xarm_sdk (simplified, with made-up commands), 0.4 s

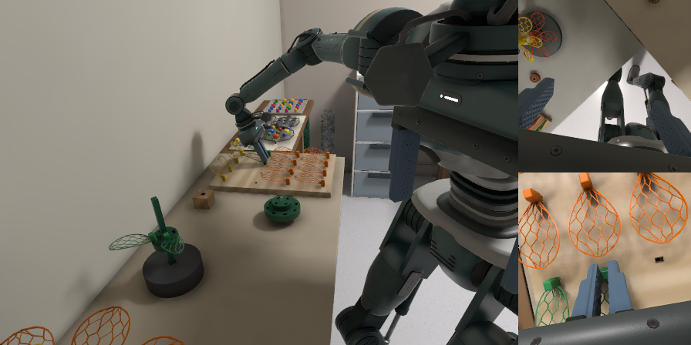R 220 -607 30, -34 20 -92, 53 85 -1, 9. L 312 236 345, 0 0 -100, -1 -100 0, 110. Base. Camera 512 404 518, -23 -86 -46, -95 30 -9
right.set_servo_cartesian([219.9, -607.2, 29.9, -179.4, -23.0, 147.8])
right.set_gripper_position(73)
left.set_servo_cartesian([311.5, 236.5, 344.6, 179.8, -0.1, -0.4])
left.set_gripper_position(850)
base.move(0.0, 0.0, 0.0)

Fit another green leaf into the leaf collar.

right.set_servo_cartesian([228.8, -599.1, 94.6, -179.4, -23.1, 159.4])
right.set_gripper_position(52)
left.set_servo_cartesian([311.9, 236.1, 344.8, 179.8, -0.1, -0.4])
base.move(-0.2, -0.1, 0.0)
